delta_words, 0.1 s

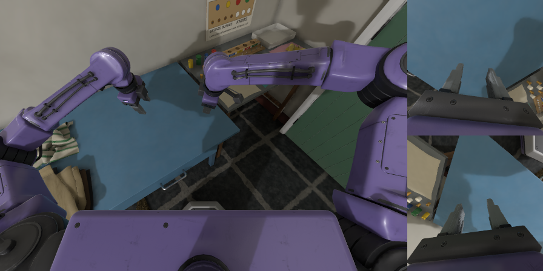R 18 453 405, -11 95 29, -25 26 -93, 50. L -240 454 403, 3 98 20, 17 -20 96, 50. Base. Head 0 60. Camera 1435, 0 87 50, 100 0 0

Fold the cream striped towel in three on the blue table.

R right 0 L right 0 B555503569
